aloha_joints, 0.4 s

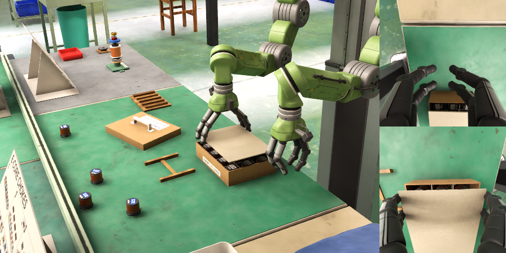R joints -15 -8 33 85 125 141 -30, 449 -98 77, 1 -1 -100, -99 16 -1, 126, tips 18 -84 140, 18 84 141, -18 84 140, -18 -84 140. L joints 1 -14 47 77 124 143 -67, 461 205 98, 0 0 -100, 98 -18 0, 24, tips 19 20 146, 18 -20 147, -18 -20 146, -18 20 146. Torso joints 777. Base. Camera 1313 1032 779, -49 -76 -43, -83 56 -5
[0.017, -0.238, 0.814, 1.348, 2.160, 2.495, -1.176, 0.19, 0.019, 0.020, 0.146, 0.018, -0.020, 0.147, -0.018, -0.020, 0.146, -0.018, 0.020, 0.146, -0.267, -0.139, 0.574, 1.482, 2.181, 2.458, -0.530, 1.00, 0.018, -0.084, 0.140, 0.018, 0.084, 0.141, -0.018, 0.084, 0.140, -0.018, -0.084, 0.140, 0.777, 0.000, 0.000, 0.000]

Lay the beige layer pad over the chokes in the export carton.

[0.017, -0.240, 0.815, 1.350, 2.160, 2.495, -1.176, 0.19, 0.019, 0.020, 0.147, 0.018, -0.019, 0.147, -0.018, -0.019, 0.146, -0.018, 0.020, 0.146, -0.264, -0.135, 0.575, 1.474, 2.181, 2.463, -0.536, 1.00, 0.018, -0.071, 0.146, 0.018, 0.063, 0.149, -0.018, 0.062, 0.148, -0.018, -0.061, 0.148, 0.777, 0.000, 0.000, 0.000]
